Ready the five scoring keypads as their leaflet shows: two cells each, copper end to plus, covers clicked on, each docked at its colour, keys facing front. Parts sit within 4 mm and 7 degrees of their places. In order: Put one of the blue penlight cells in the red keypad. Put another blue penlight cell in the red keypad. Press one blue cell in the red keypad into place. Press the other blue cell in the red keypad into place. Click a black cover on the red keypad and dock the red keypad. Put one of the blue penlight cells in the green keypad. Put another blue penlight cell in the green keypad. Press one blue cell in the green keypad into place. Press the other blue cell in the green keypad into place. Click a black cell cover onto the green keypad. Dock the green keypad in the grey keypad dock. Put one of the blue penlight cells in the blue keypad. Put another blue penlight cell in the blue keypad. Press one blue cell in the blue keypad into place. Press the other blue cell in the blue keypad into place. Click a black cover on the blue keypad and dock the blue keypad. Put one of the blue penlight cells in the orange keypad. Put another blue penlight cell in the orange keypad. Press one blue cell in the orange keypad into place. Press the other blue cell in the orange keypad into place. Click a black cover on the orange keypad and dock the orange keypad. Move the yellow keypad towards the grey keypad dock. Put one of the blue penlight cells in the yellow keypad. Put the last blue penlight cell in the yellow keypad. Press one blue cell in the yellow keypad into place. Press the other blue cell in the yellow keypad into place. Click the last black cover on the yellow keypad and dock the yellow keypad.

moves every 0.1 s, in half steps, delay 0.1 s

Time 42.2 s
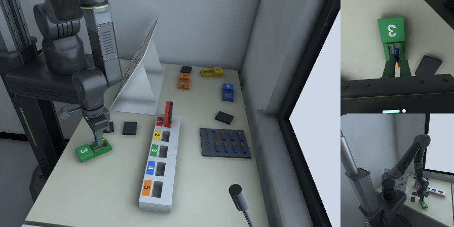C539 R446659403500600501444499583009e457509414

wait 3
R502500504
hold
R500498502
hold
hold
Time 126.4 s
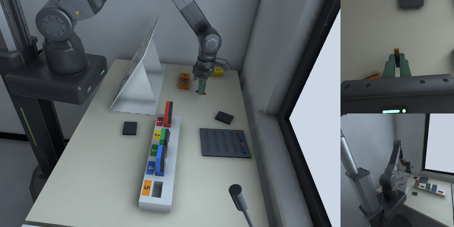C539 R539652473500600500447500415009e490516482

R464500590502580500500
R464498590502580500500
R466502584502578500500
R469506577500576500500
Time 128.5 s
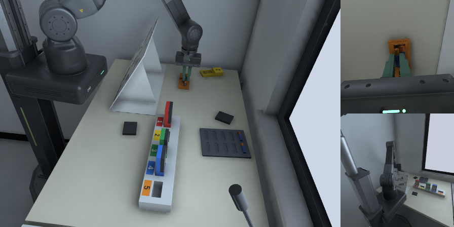C539 R526659505500600500401500512009e485517506

R498516498
R498516498
R498512500
R498510500
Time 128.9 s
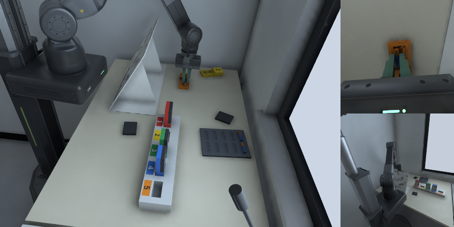C539 R526661505499600500401500511009e487519507

hold
R498506498502500498500
R498502498
R498498498
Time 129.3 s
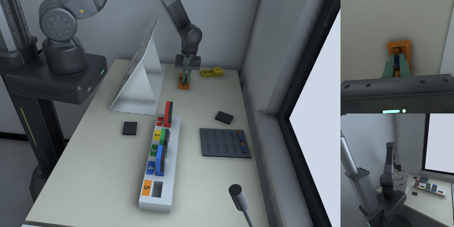C539 R526662505500600500401500511009e487519507

R498496498
hold
hold
hold
R498498500
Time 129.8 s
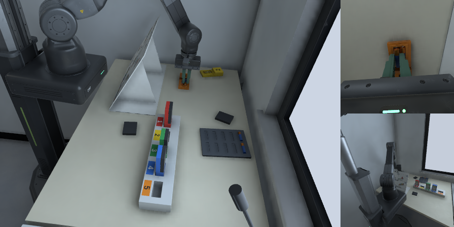C539 R526662505500600500401500511009e487519506

hold
hold
hold
R498498500500500500511
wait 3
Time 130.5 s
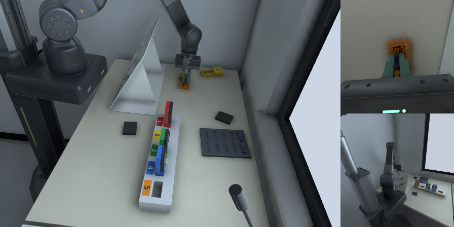C539 R526662505500600500401500511009e487519507

hold
hold
R498494498
R498486498
R490486497
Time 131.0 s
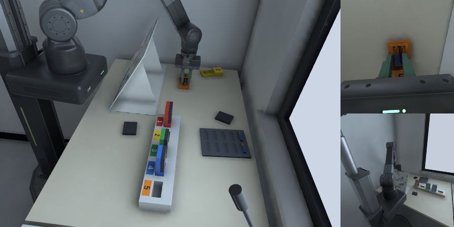C539 R526661505500600500401500511020e486519507

R478492500
R476502502
R486508501
R496514498
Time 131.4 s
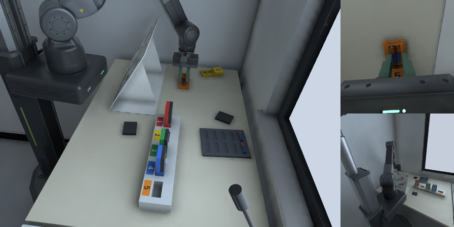C539 R523660505500600500401500512020e485517507

R500514498
R498512498
hold
hold
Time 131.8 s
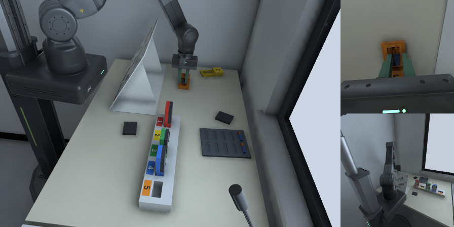C539 R523662505500600500401500511020e486518507

R496490498500500502540
R496472496500498502540
R495454488502488500540
R490444477506474499540
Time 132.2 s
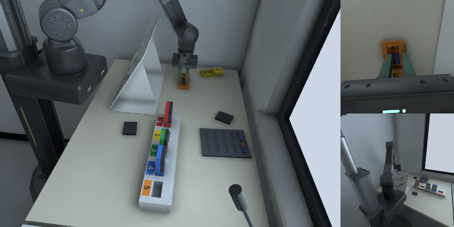C539 R522660505500600500401500511020e484516507

R484440455510460499524
R478440436512450497500
R473440422516440495500
R470438414518432494500
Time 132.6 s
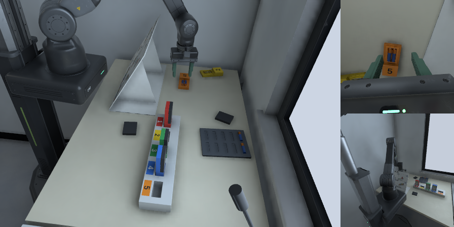C539 R520648497500600507401501484061e478506497

R469436410517428490500
R469436410517426488500
R468438413517426486500
R470438412517428484500
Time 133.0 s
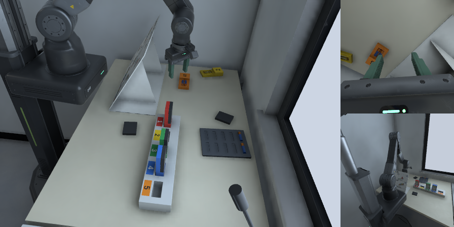C539 R513634478500598520422513438061e469495479

R470438412516430482500
R469438410516430478500
R467442409516430476500
R461450409516430474500
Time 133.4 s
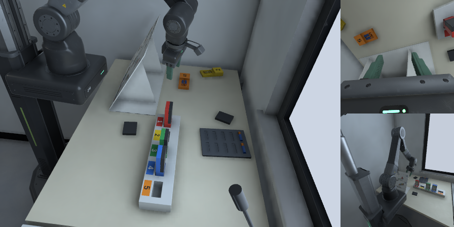C539 R507621459500595532466530411061e459489464

R451468410515430472500
R442492413517432470500
R437524426517434468500
R432554442517436466500
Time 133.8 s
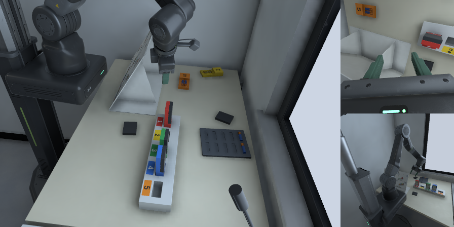C539 R497614440500590544520543412061e453488451

R432576464515436464500
R438588478515436462500
R441592488516438460500
R441594492516440458500
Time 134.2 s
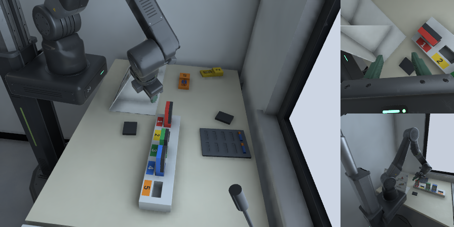C539 R484629430500583555567541439061e459497434

R447590493516442456500
R453584494516446454500
R464574497514454458500
R474560498511464467500
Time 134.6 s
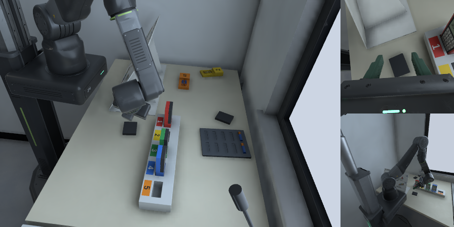C539 R473648429499575566596520478061e466514416

R486542501508474475500
R494528503504482484500
R498514502501490492500
R498504502
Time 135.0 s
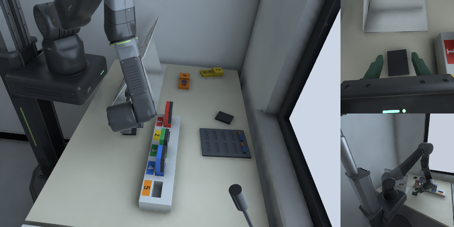C539 R469659428499571571600501500061e469526407

hold
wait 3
R498498504
R499498506
hold
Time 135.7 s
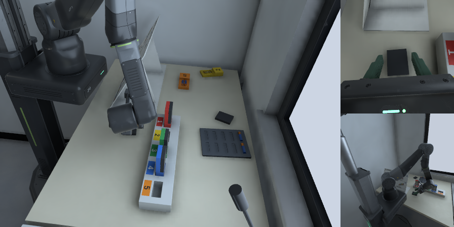C539 R469659428499571571600500501061e469526407

hold
hold
R498510502
R496520504
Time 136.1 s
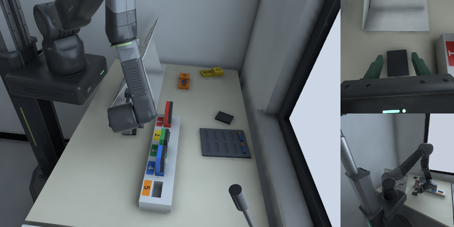C539 R469659429499571571600500501061e469526407

R496524504
R498520502
R498512502
hold
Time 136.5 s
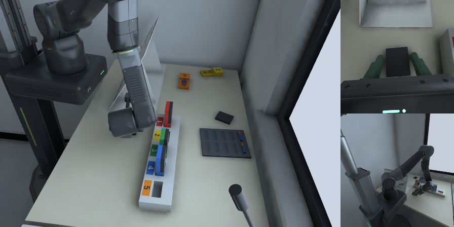C539 R469664429499571571600501501061e471530406

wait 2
R498498502500500498460
R498498502500500498460
R498498502500500500460
R500498502500500500460
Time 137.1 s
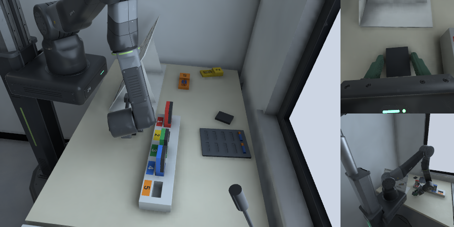C539 R469664429499571571600500501050e471531405

R500500502500500500490
R498500502500500500490
R498492502498500500490
R498482502
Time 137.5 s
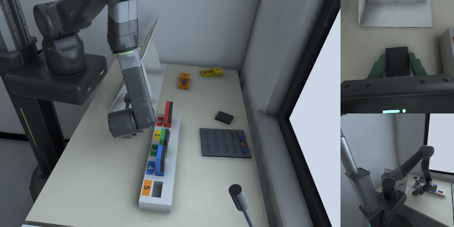C539 R469664429499570571600500501049e471531405

R500464504500500500500
R500446504
R509428509
R520412518500502500500
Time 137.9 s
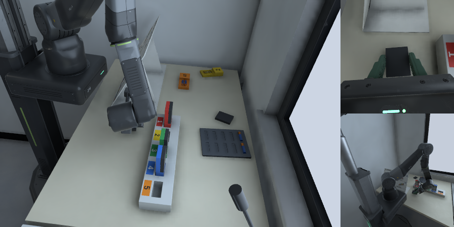C539 R469657429499571571600500501049e469524408

R537406533500504500500
R557412547
R574430561502502500500
R589452572502504500500
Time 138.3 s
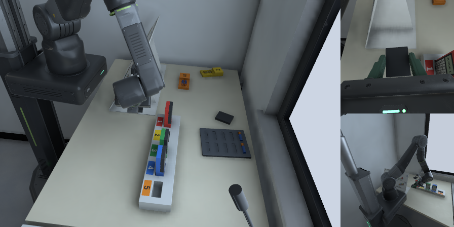C539 R477639435501571570600500499049e465508422

R596474577
R596490581500504498500
R592502584500506498500
R589512590
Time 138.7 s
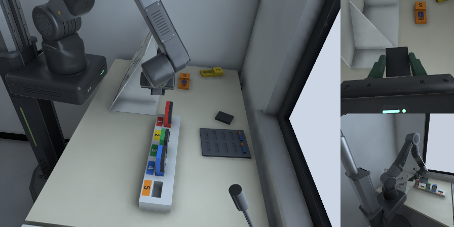C539 R497632451502571570600500497049e471504438

R581522595502506500500
R572532600
R558540603500504498500
R548548606500504498500
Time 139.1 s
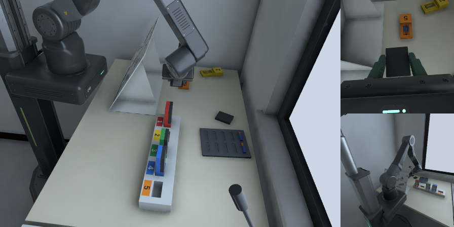C539 R514636471504571571600501494049e481508451

R536552603500506498500
R525556598
R514554585500504500500
R509546569500504500500
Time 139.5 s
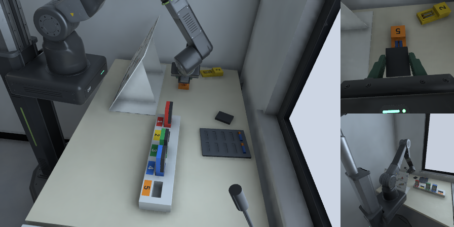C539 R523647493506571570600500492049e490516464

R505536552
R503524536500502498500
R500514520
R499506508
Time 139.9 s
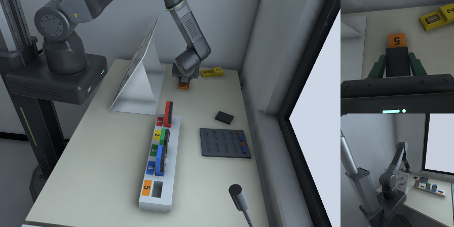C539 R524655506507571570599500490049e495522472

hold
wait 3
R498498498
R498498496
hold
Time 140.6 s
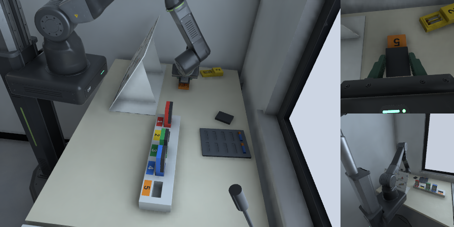C539 R524656507508571570599500489049e496523472

hold
hold
R498506500500502500500
R498514502
R498518502
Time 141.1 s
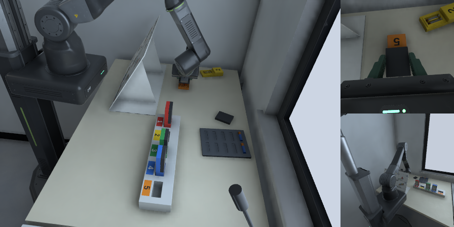C539 R524656506508571570599500489049e496523472

R500518502
R500516502
R498514502
R498514502
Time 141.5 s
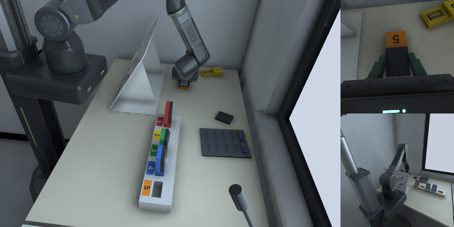C539 R525660507508571570599500489049e498527472

R498514502
R498516502
hold
R498508500
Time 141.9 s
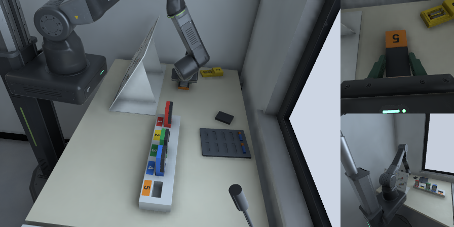C539 R525661507508570571599500489049e499528472

R498500500
R498490498
R498478500
R498468500
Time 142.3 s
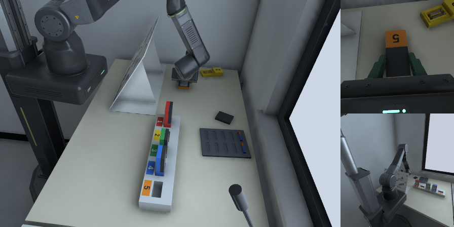C539 R525660507508571570599500488049e498527472

R498468500
R498480500
R498492500
hold
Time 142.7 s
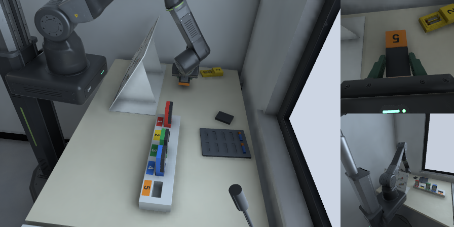C539 R525656507508571570599500489049e495523473

hold
R497484490497504510500
R498470478496508520500
R500466454493512531500
R503474429490516539500
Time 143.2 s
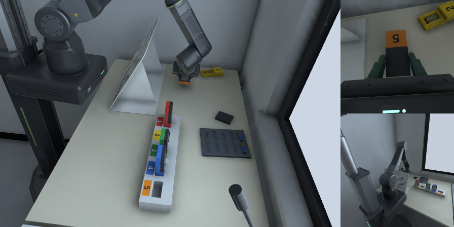C539 R525652505505573569599507486049e493520473

R507478405484522548500
R508482389481526552500
R507484379477526554500
R506484377475526555500
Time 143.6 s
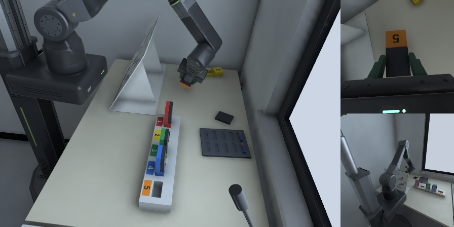C539 R526647486490578561588536469049e492518466

R506484377471528551500
R502482377469528549500
R498482378466528547500
R496484376464528546500
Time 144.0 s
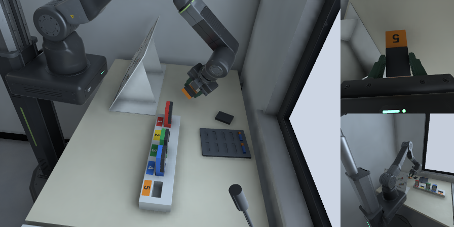C539 R528644460470582549561556444049e493522457

R494482376460528544500
R490482376458528542500
R486484377456528540500
R482484377453528537500
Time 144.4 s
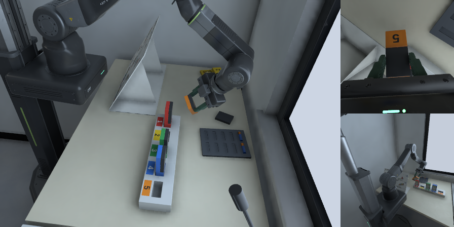C539 R527640434452581534528551419049e495529448

R480484377453526535500
R476482376453524531500
R474484378456520526500
R475484380464516520500
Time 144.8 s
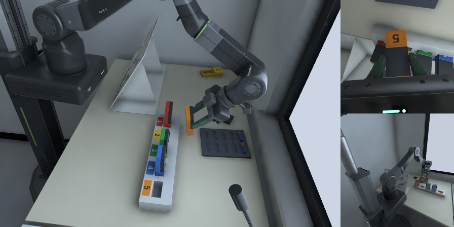C539 R523637407437576518500523403049e497538438

R475484380473512515500
R473484382481508510500
R469488384
R461494389496500502500
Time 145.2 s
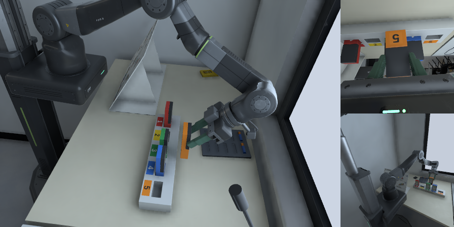C539 R518633381430571509489502401049e496547427

R450500400
R444504415
R440510441
R443514467
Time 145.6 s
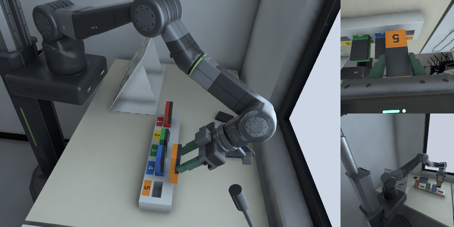C539 R509633360430571508488500401049e491553415

R455512488
R468508499
R484504504
hold
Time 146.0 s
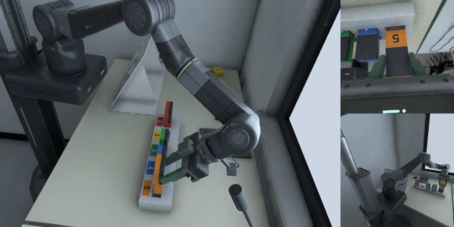C539 R499636355430571508489500401049e487550411

R498498502
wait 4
R500496504
hold
hold
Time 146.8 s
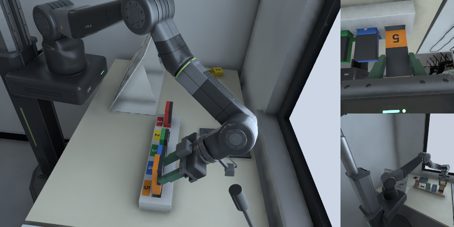C539 R499636355430571508489500401049e487549411

hold
R498504502
R498510502
R498514502
R498516502
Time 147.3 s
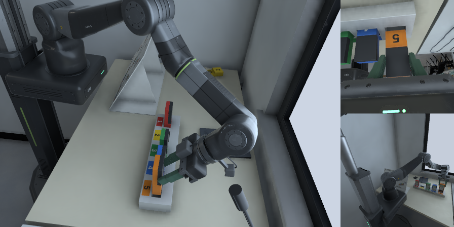C539 R499637355430571508489500401049e487550411

R498522502
R498526502
R498526504
R498522504
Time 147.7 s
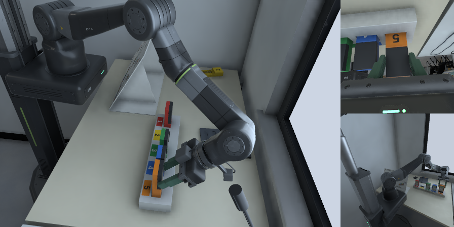C539 R499642355430571508489500401049e488554410

R498516502
R498510502
hold
hold
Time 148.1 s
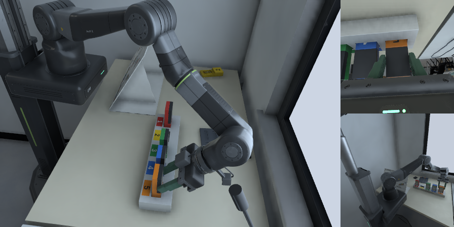C539 R499647355430571508489500401049e488556410

hold
R498498502498500500510
R498498502498500500509
hold
hold
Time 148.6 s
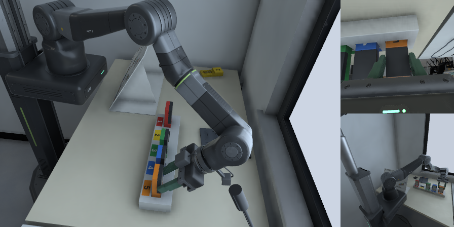C539 R499647356430571507489499401049e488556410

hold
hold
R504490502500500498500
R514478499499500494500
R524464498499500488500
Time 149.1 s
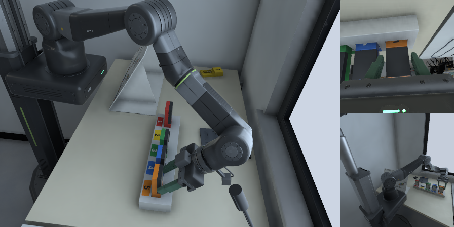C539 R499646355430571507489499401058e488556410

R530458499498500480500
R526462500498500482500
hold
R502496502
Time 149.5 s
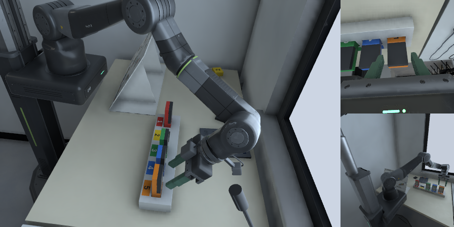C539 R505638355438578507489500401058e487549412

hold
hold
R503486512500498498462
R508476523
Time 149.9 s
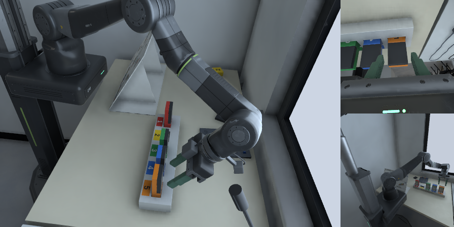C539 R505638355439579507489500401058e487549412

R520482544500498496500
R530500561
R540516581500498496500
R545524594499498494500
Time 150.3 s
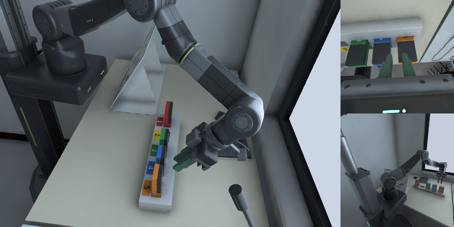C539 R509636363440580506490500400020e488543417

R548526600499498494500
R548526600499496494500
R550526600499496494500
R550526600501498494500
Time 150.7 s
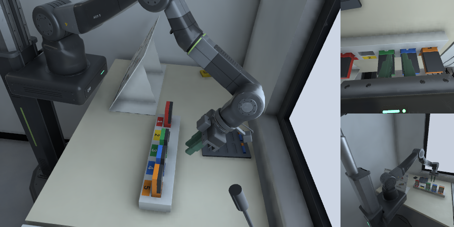C539 R520642383443582504493500400020e494540429

R550528600501498494500
R547528598499498494500
R545528592499498494500
R542530584501498494500
